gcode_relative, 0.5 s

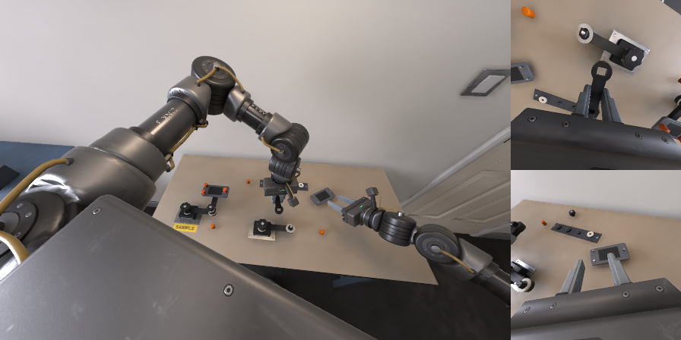R 542 -117 111, 48 66 -58, 81 -59 0, 43. L 440 91 126, 0 0 -100, -51 86 0, 20. Head 25 52. Camera 119 32 707, 56 27 -78, 43 -90 0

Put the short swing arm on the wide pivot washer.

T1 G91 G1 X0.0 Y-0.1 Z0.0
T2 G91 G1 X-13.3 Y-55.7 Z-28.1 A0.2 B0.1 C-8.7 S11.4
